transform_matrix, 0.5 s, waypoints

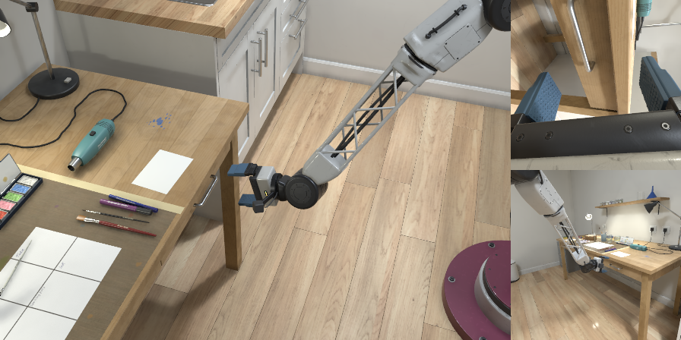R 914 424 84, 97 1 -26, 26 0 97, 94. Camera 508 1448 1148, 25 -70 -68, -95 -33 -1
matrix: -0.006 0.259 0.966 0.914 1.000 0.002 0.005 0.424 -0.001 0.966 -0.259 0.084; gripper: 0.094

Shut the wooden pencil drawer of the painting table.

done
